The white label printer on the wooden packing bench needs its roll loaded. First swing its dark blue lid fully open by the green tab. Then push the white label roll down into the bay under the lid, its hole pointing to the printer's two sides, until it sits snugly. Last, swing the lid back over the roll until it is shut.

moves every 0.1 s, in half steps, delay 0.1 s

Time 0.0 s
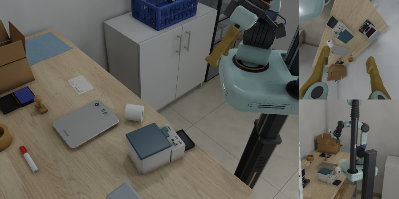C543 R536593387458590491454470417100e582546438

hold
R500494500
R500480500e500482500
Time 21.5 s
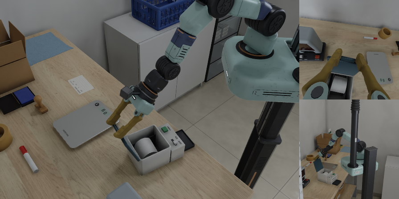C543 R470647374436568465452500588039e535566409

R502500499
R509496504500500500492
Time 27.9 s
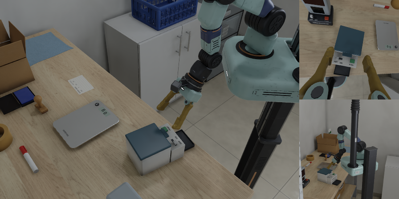C543 R511654396454585475452500588080e543551413

R505462503507500486500
R503476503504500493500
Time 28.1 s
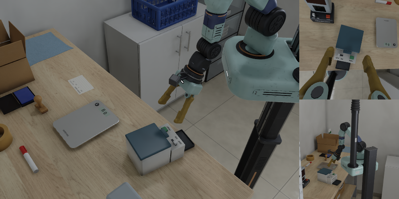C543 R512649396459589478452500588080e547547415

hold
R500498500
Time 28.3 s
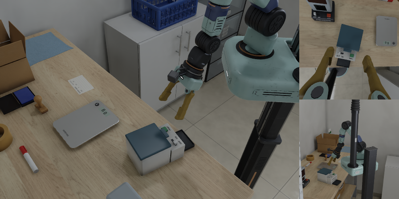C543 R512647397461590479452500588080e549546416

hold
hold
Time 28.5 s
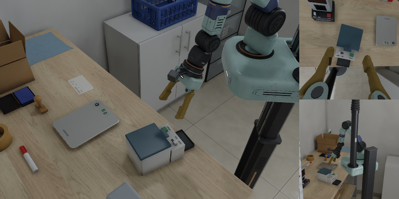C543 R512647397461590479452500588080e549546416

hold
hold
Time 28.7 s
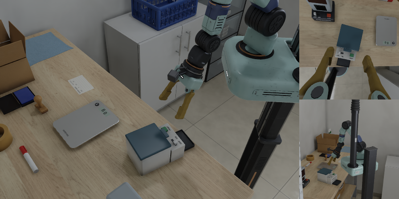C543 R512647396461590479452500588080e549546416

hold
hold
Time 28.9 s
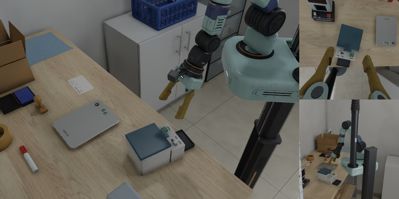C543 R512647396461590479452500588080e549546416

hold
hold
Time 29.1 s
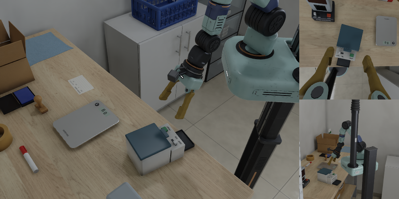C543 R512647396461590479452500588080e549546416

done
